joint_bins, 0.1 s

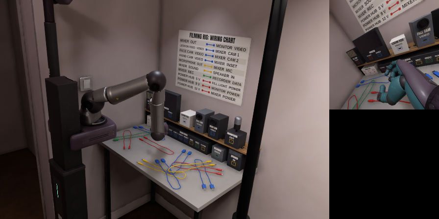R joints 55 67 22 113 92 54 -109, 489 -14 155, 17 89 -42, 98 -14 11, 17, tips 17 24 106, 17 69 107, 6 43 74, -10 40 66, -22 39 60. Torso joints 790. Base. Camera -594 -1186 858, 66 67 -34, 72 -69 5

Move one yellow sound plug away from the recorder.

144 130 135 120 108 121 138 46 128 128 128 128 128 128 128 128 128 128 128 128 128 128 128 128 128 128 128
